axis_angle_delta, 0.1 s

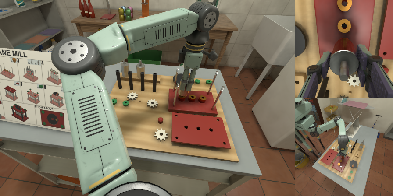R 663 -248 129, 0 0 -100, -96 29 0, 43. Base. Head -10 45. Camera 237 -14 494, 70 -12 -70, -17 -99 0

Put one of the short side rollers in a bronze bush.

position: 0.0 0.0 -0.3; rotation: -0.99 0.16 0.03 0.5; gripper: 3.3
base: 0.0 0.0 0.0
